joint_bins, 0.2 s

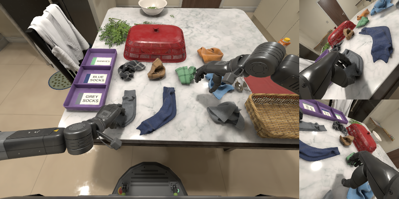R joints 73 67 -71 117 72 -57 16, 463 -232 132, 0 0 -100, 82 57 0, 57, tips 15 11 124, 21 82 125, 4 83 125, -13 83 122, -27 85 109. L joints 49 59 -88 139 -2 -64 76, 354 135 22, 22 -9 -97, -91 33 -24, 40, tips 15 -21 124, 21 -74 125, 4 -77 125, -12 -74 122, -27 -75 109. Torso joints 245. Base. Head 0 52. Camera 106 0 561, 55 0 -84, 0 -100 0

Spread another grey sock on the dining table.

128 128 128 128 128 128 128 149 128 128 128 128 128 128 128 128 128 128 128 128 128 128 128 129 126 128 126 130 128 127 87 127 132 129 128 129 129 128 130 129 128 129 128 128 130 128 128 128 128 128 128 128
